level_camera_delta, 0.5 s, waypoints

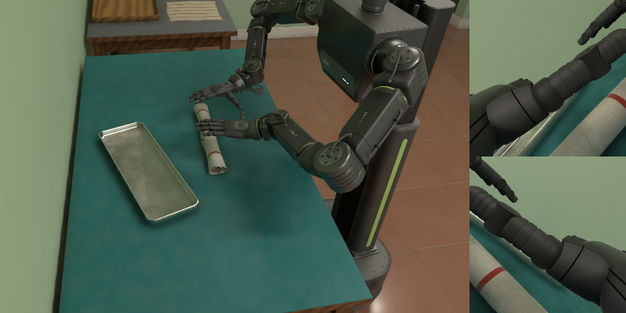R -40 835 1256, -41 85 -34, -74 -52 -41, 81, tips 103 15 35, 23 121 81, 4 129 86, -14 121 81, -32 104 71. L -8 835 1100, -51 85 14, 85 52 -8, 81, tips 104 -15 34, 22 -120 81, 4 -129 85, -14 -122 82, -33 -103 71. Base. Camera 895, 3 63 78, 100 -4 0

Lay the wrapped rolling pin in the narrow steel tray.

R494498502509512486491t435481568i495458524m500450519r504458521l509476519 L495498497498488483490t435519568i495542524m500550520r504543520l509523519
